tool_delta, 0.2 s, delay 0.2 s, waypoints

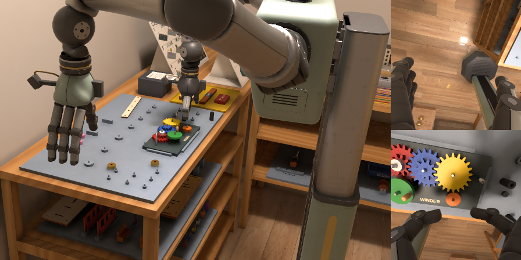R 15 720 1625, -1 100 1, 10 -1 99, 41, tips 0 -30 129, 23 103 129, 0 29 130, -23 102 129. L -209 480 931, 0 100 0, 21 0 98, 126, tips 0 76 145, 23 -74 147, 0 -74 147, -23 -74 147. Base. Camera 806, 3 43 90, 100 -6 0

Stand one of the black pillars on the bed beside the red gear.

R502513491500500527501t500500500i500500500m500500500r500499501 L500501500500500500500 B500500500
